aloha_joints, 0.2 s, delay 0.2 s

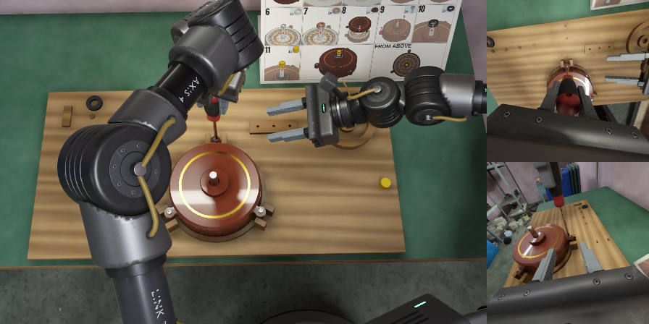R joints 89 38 -104 107 -10 4 -97, 564 -13 139, 23 89 -39, 97 -25 0, 46. L joints 125 2 -123 71 -72 43 -59, 593 99 230, 0 0 -100, -57 -82 0, 33. Torso joints 696. Base. Camera 143 167 1088, 35 -10 -93, -27 -96 0
[2.186, 0.039, -2.153, 1.248, -1.258, 0.757, -1.031, 0.30, 1.555, 0.657, -1.811, 1.875, -0.176, 0.061, -1.691, 0.42, 0.696, 0.000, 0.000, 0.000]

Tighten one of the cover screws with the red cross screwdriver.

[2.181, 0.043, -2.140, 1.244, -1.269, 0.748, -0.057, 0.00, 1.554, 0.657, -1.811, 1.875, -0.175, 0.061, -1.692, 0.42, 0.696, 0.000, 0.000, -0.001]
